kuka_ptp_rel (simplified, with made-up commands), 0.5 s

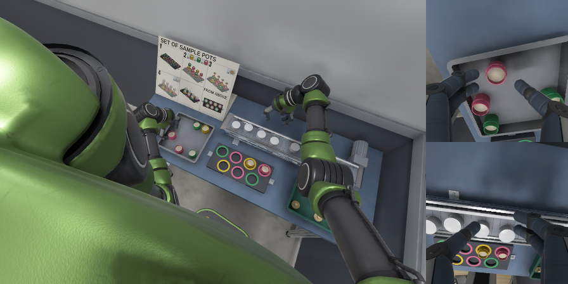R joints -20 41 46 40 -88 88, 636 59 151, 0 0 -100, 35 -94 0, 50, tips 0 -34 145, 12 33 147, -12 33 147. L joints 50 -8 101 36 -74 115, 361 459 63, 0 -1 -100, 98 -18 0, 53, tips 0 35 145, 12 -34 146, -12 -35 146. Torso joints 824. Base. Camera 85 36 928, 36 23 -91, 55 -84 0

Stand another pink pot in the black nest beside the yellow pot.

R: PTP_REL {A1 -0.02, A2 0.04, A3 -0.08, A4 -0.01, A5 0.04, A6 0.00}
R: GRIP(50.1)
L: PTP_REL {A1 -0.02, A2 -0.21, A3 0.13, A4 0.03, A5 0.57, A6 0.11}
L: GRIP(53.4)
